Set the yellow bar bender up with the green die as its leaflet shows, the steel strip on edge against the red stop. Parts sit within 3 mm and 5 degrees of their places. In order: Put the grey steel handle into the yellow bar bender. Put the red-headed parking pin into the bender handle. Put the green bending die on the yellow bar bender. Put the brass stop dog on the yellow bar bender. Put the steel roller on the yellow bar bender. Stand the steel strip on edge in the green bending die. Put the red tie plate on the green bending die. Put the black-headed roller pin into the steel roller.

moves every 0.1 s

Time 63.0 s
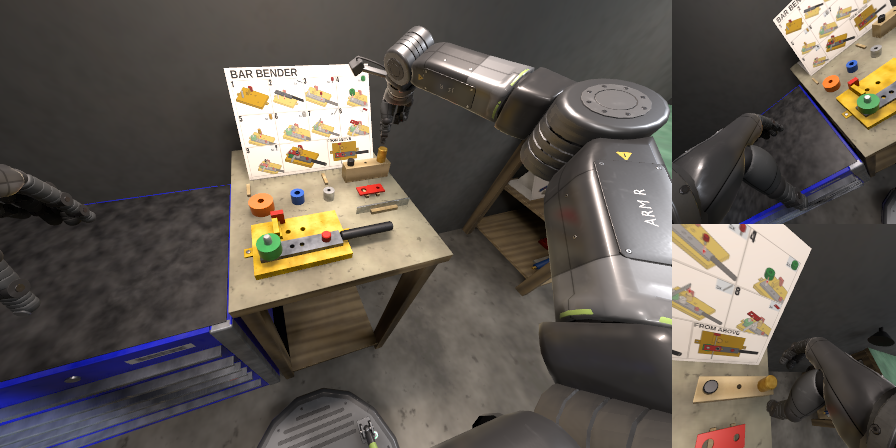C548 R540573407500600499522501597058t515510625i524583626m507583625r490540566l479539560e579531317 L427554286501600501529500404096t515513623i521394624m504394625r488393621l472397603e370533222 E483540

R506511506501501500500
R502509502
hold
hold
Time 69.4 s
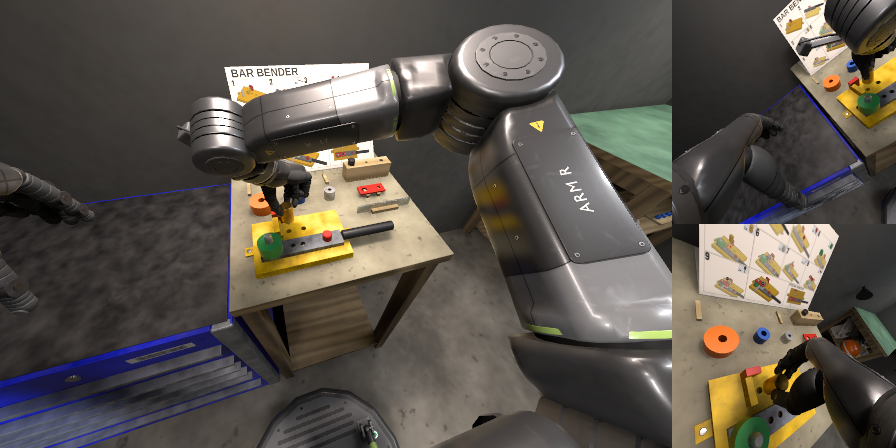C548 R477585339500600500547500588021t515526625i525561626m506562625r490543556l478541551e543521317 L427554286501600501529500404096t515513623i521394624m504394625r488393621l472397603e371532223 E483540

R500514498
hold
hold
R501498499
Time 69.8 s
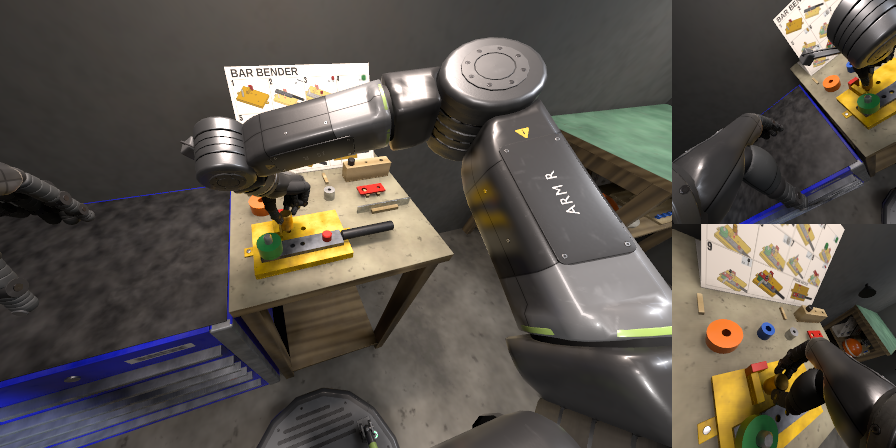C548 R477589338500600499547500588021t515526625i525561626m506562625r490543556l478541551e542523317 L427554285501600501529500404096t515513623i521394624m504394625r488393621l472397603e371532222 E483540

hold
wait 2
R502498500
hold
hold
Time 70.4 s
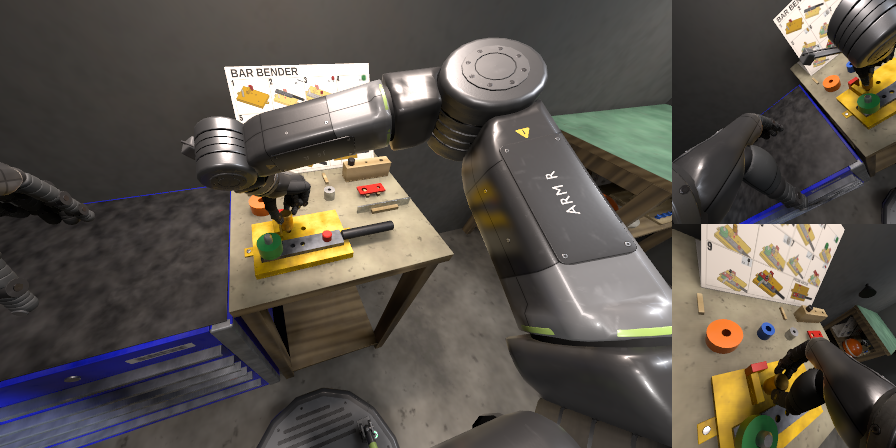C548 R477589338500600499547500588021t515526625i525561626m506562625r490543556l478541551e542523317 L427554285501600501529500404096t515513623i521394624m504394625r488393621l472397603e371532222 E483540

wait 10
R502499499
R502500500501501501500
R502500500502501502500
R502501500
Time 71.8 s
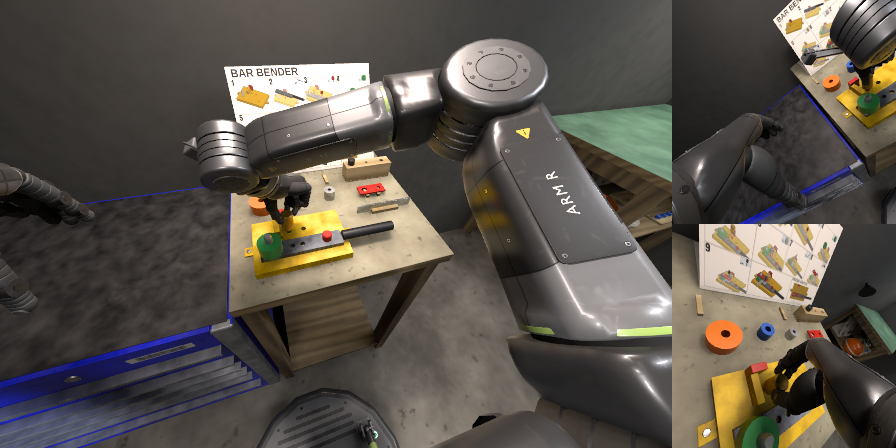C548 R477589338499600501548500588021t515526625i525561626m506562625r490543556l478541551e543523317 L427554285501600501529500404096t515513623i521394624m504394625r488393621l472397603e371532222 E483540

R502503499
R501504499
R501504499
R501504499
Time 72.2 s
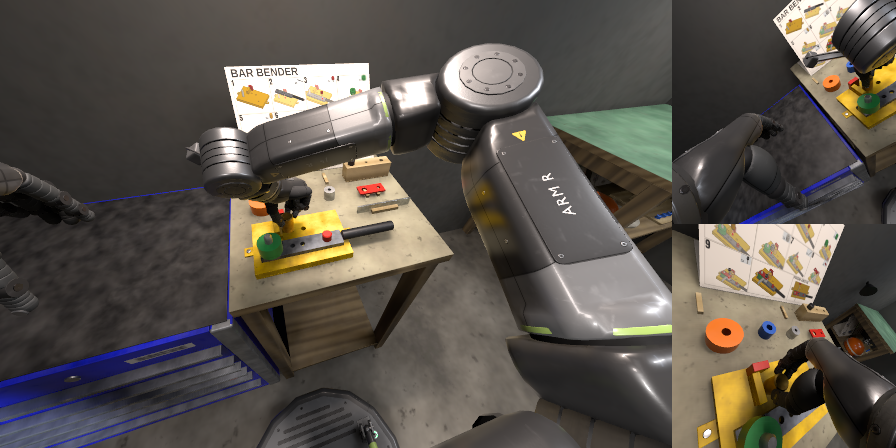C548 R477592338499600501548500588021t515526625i525561626m506562625r490543556l478541551e543524318 L427554285501600501529500404096t515513623i521394624m504394625r488393621l472397603e371532222 E483540

R501505499
R501505499
R501503500
hold
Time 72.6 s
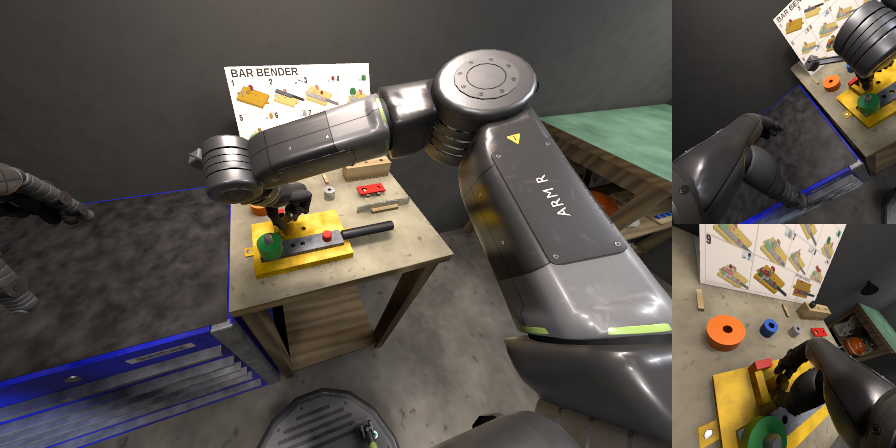C548 R477594339499600501548500588021t515526625i525561626m506562625r490543556l478541551e542526318 L427554285501600501529500404096t515513623i521394624m504394625r488393621l472397603e371532222 E483540

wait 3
R502499499
hold
Ri497491497m501497499
hold
hold
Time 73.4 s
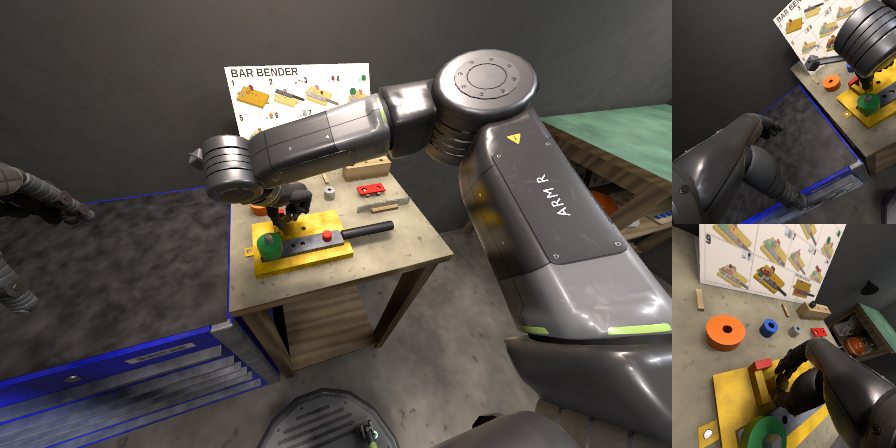C548 R477594339499600501548500588021t515526625i524561626m507562625r490543556l478541551e542526318 L427554286501600501529500404096t515513623i521394624m504394625r488393621l472397603e371532223 E483540

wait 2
Rt501508498i499495498m500498499
Rt500501500i500499500m500499500
R501498500t500499500i500501500m500501500
Rt500499500i500501500m500502500
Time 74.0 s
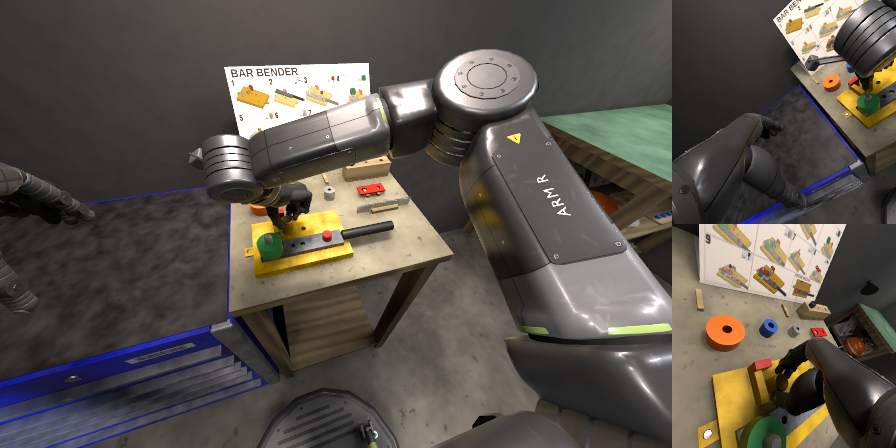C548 R477594339499600501548500588024t515524625i524563626m507563625r490543556l478541551e542526318 L427554286501600501529500404096t515513623i521394624m504394625r488393621l472397603e371532223 E483540

R501496499t500498500i500502500m500503500
R501493499t500498500i500503500m500503500
R503485501500499500500t500494499i500510499m500508500r500498502l500499502
R505480506500498500500t500490499i500514499m500512500r500499504l500498505
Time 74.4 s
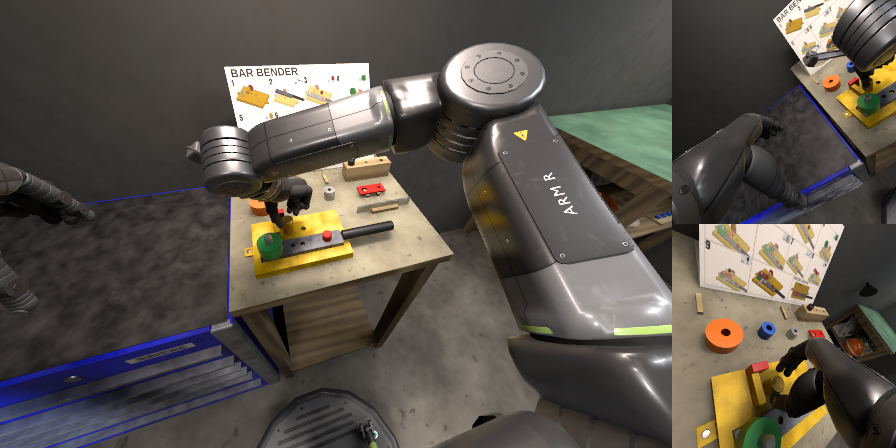C548 R478590339499600501547500588035t515520624i524570626m507570625r490542557l478541552e543524318 L427554285501600501529500404096t515513623i521394624m504394625r488393621l472397603e371532222 E483540

R513482518500497500500t500488500i500516499m500515500r500499503l500499504
R520490530500496500500t500493500i500510500r500499506l501498503
R526495538500495500500l501499504
R526497540500495500500r500499504
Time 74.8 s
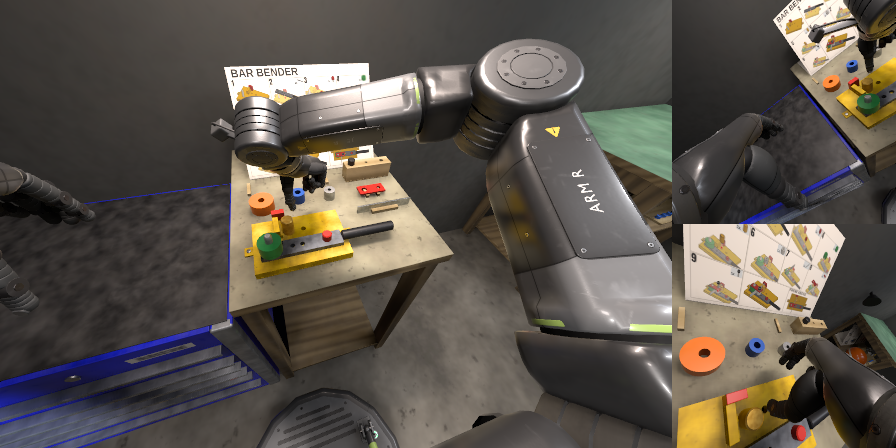C548 R484586350499600501542500591056t515511624i524582626m507582625r490540563l479539557e552523318 L427554286501600501529500404096t515513623i521394624m504394625r488393621l472397603e371532223 E483540

R527498540500495499500l500501503
R526498539500495499500r500500502l500500501
R525497538500495500500l500500501
R524498536500496500500
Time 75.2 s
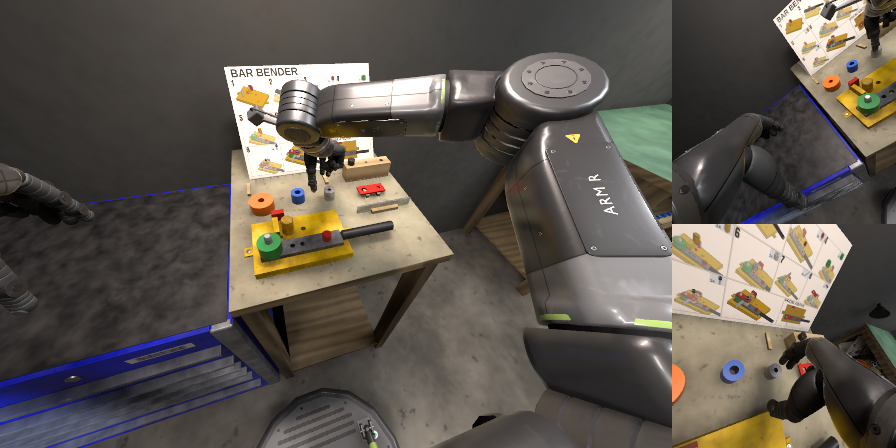C548 R496585368500600500535500594057t515511624i524582626m507583625r490540566l479539559e561526319 L427554285501600501529500404096t515513623i521394624m504394625r488393621l472397603e370532222 E483540

R520505529501496500500
R515512520501497500500
R509515511501498500500
R504513504
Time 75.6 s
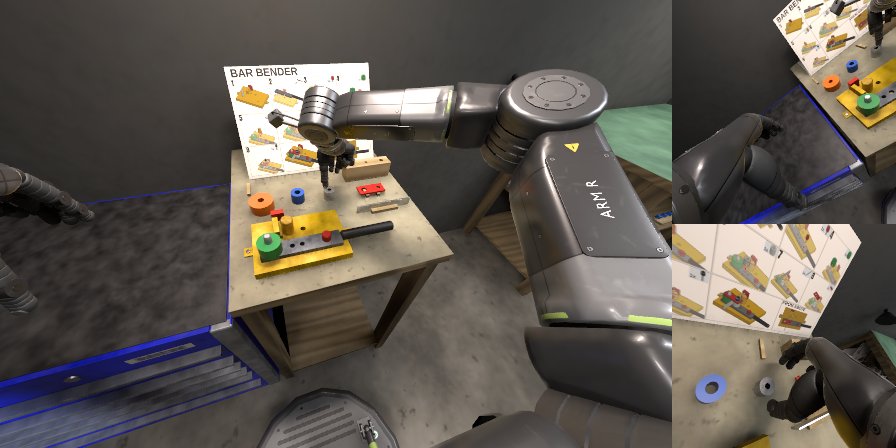C548 R501590376500600500532500595057t515511624i524582626m507583625r490540566l479539560e565529320 L427554285501600501529500404096t515513623i521394624m504394625r488393621l472397603e370532222 E483540

R501508500
R500503499500500500500e498499500
hold
hold
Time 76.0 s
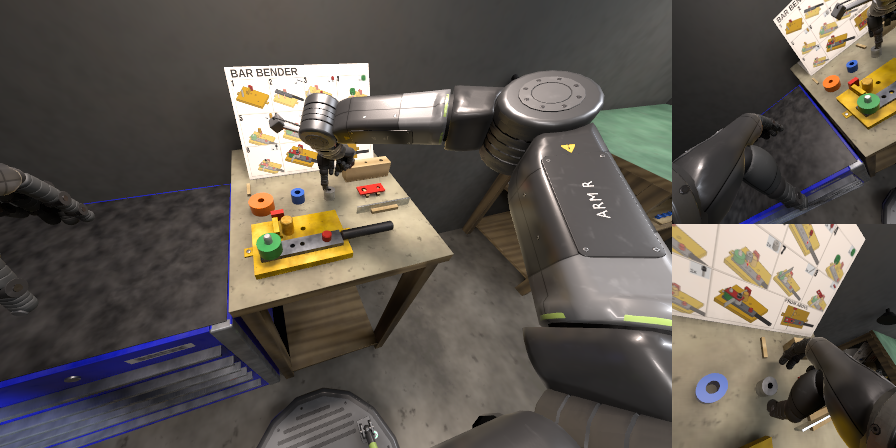C548 R501592376500600500531500595057t515511624i524582626m507583625r490540566l479539560e565530320 L427554285501600501529500404096t515513623i521394624m504394625r488393621l472397603e370532222 E483540

R501499499
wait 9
R501506499t500504500i500496500m499496500
R500514499500500501500t500505500i500495500m499495500
R500518499t500505500i500495500m500495500
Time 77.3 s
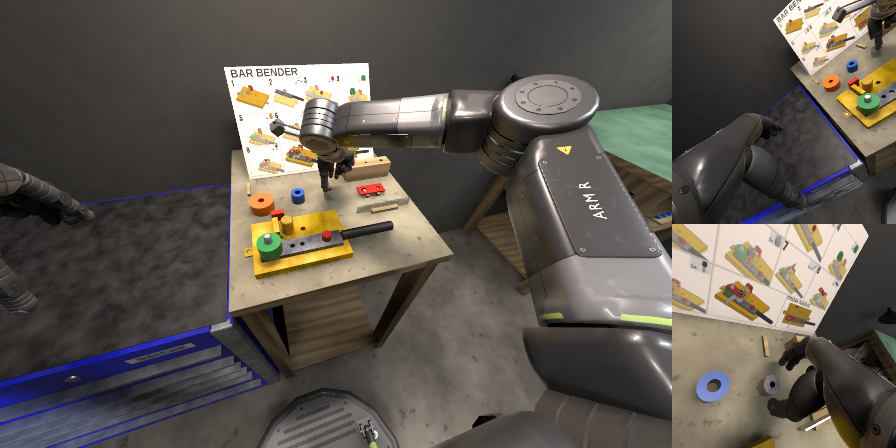C548 R501594376500600500531500595053t515513624i524580626m506581625r490540566l479539560e565531321 L427554285501600501529500404096t515513623i521394624m504394625r488393621l472397603e370533222 E483540

R501516500t500504500i500495500m500495500
R501513499t500504500i500494500m500495500
R501509499t500504500i500494500m500495500
R501504499t500504500i500494500m500495500
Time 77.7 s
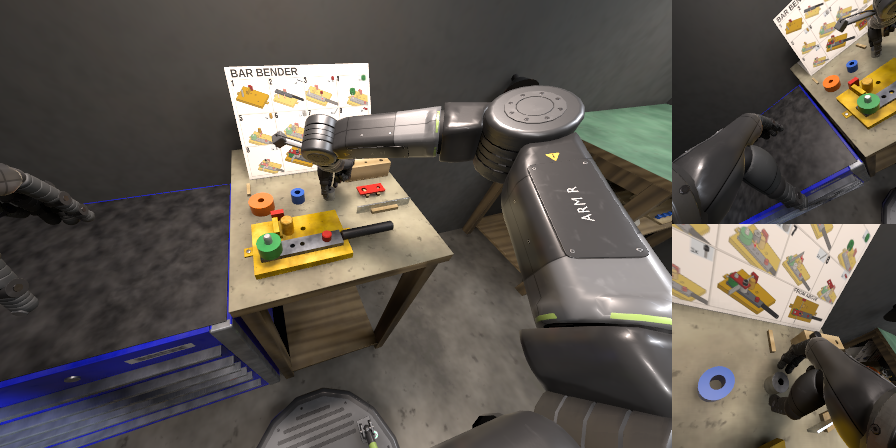C548 R501601376500600500531500595039t515519624i524572626m506573625r490540566l479539560e565534321 L427554285501600501529500404096t515513623i521394624m504394625r488393621l472397603e370532222 E483540

R501502499t500504500i500494500m500495500
Rt500504500i500494500m500495500
Rt500504500i500494500m500495500
Rt500504500i500496500m500495500
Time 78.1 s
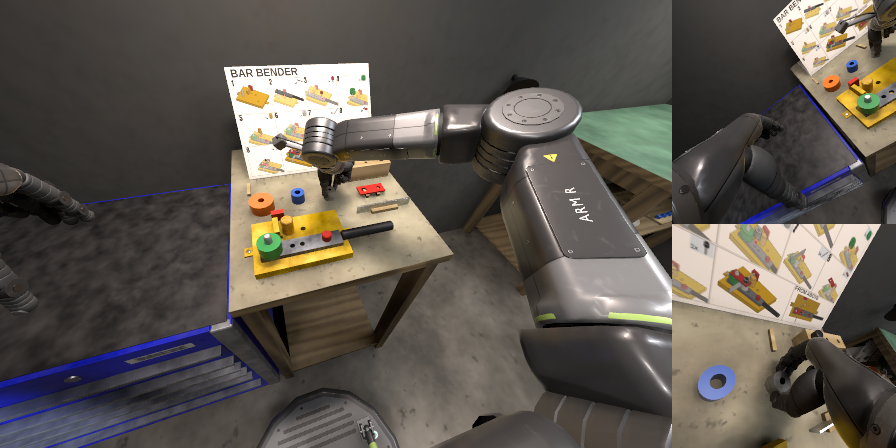C548 R501602376500600500531500595029t515523624i524566626m506567625r490540566l479539560e564535321 L427554285501600501529500404096t515513623i521394624m504394625r488393621l472397603e370532222 E483540

Rt500499500i500499499m500495500
Rt500503499i499496499m500499499
Rt500508499i499495499m500498499r500500498l500500499
Rt501510498i499495499r500500497l501500497
Rm500497499
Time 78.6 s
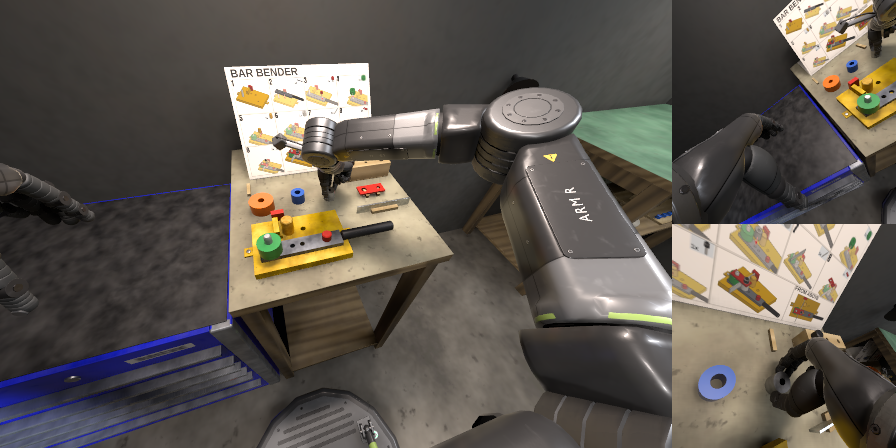C548 R501602376500600500531500595026t515523624i524564626m506565625r491540564l479539558e564534321 L427554285501600501529500404096t515513623i521394624m504394625r488393621l472397603e370532222 E483540

Ri499494499m500496499r500500497l501501497
Rr500500497l501500497
Rl500500498
Rt501509498r499500497l500500498
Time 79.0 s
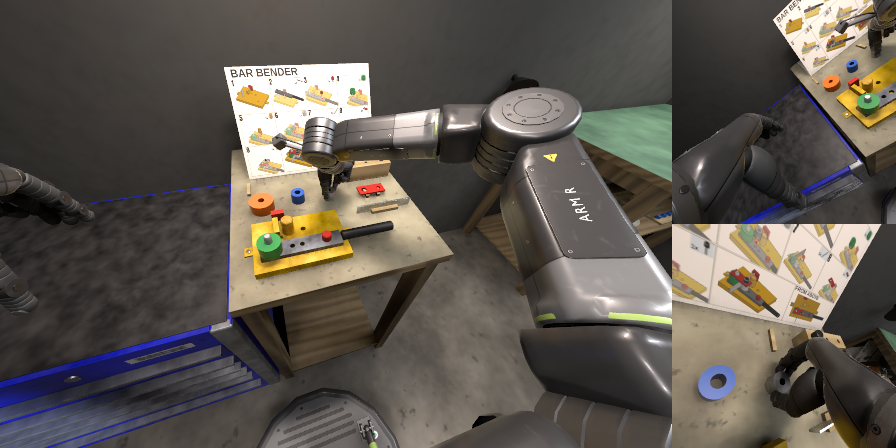C548 R501602376500600500531500595026t515523624i524564626m506565625r491540561l479539555e564534321 L427554285501600501529500404096t515513623i521394624m504394625r488393621l472397603e370532222 E483540

R501497499
R501487499
R500475497r500501498l500501498
R496466486t501510498i499494498m500496498
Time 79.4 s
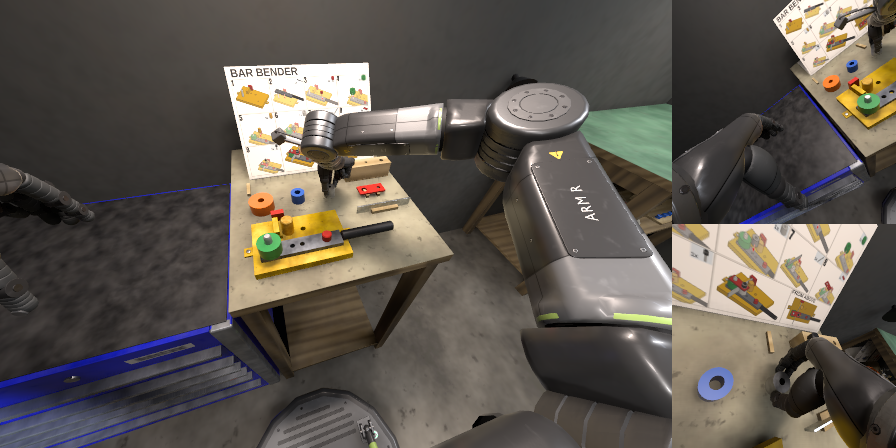C548 R501597375500600500531500595026t515524624i524564626m506565626r490540558l479540553e565532320 L427554285501600501529500404096t515513623i521394624m504394625r488393621l472397603e370532222 E483540

R491464473t501511498
R486471461t501512498i499493498r500501499l500501499
R483482455t501513498m500495498
R482488451r500501499l500501499
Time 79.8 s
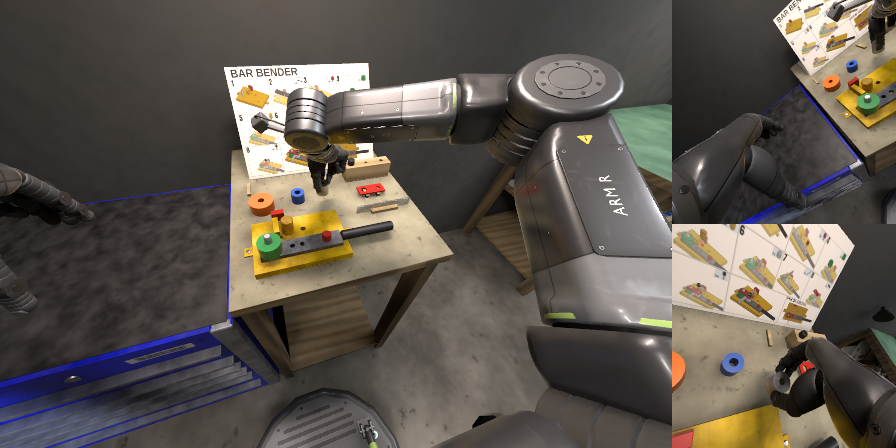C548 R495586362499600501531500595026t515524624i524564626m506565625r490541557l478541551e564525319 L427554285501600501529500404096t515513623i521394624m504394625r488393621l472397603e370532222 E483540

R482488450r500501499e485484495
R482488451r500502499
R482488450
R483493451
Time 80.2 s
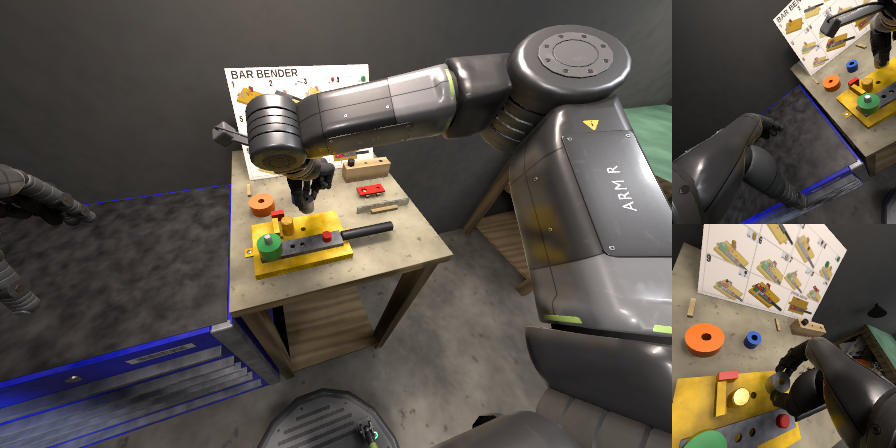C548 R487582341499600501531499595025t515524625i524564626m507565625r490543556l478542551e558519317 L427554286501600501529500404096t515513623i521394624m504394625r488393621l472397603e370533222 E483540

R484499454
R488511465
R493521478
R497524489
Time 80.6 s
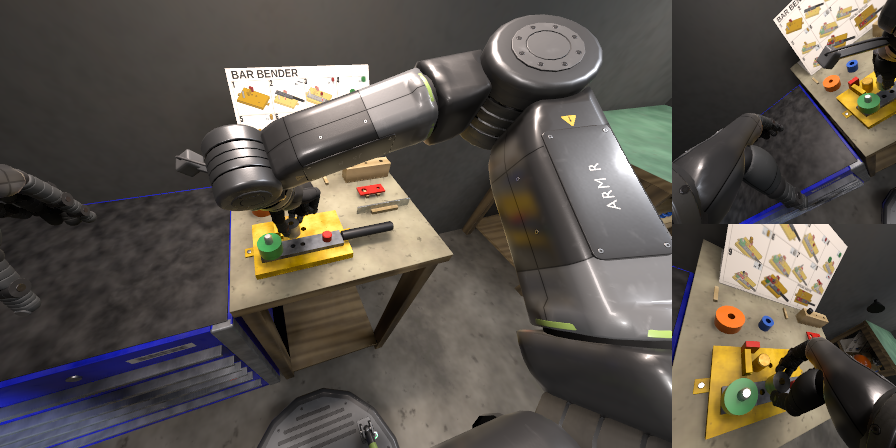C548 R482585328500600501531499595025t515524625i524564626m507565625r490543556l478542551e550519317 L427554286501600501529500404096t515513623i521394624m504394625r488393621l472397603e370533223 E483540

R500520495
R501511498
R501503499
hold
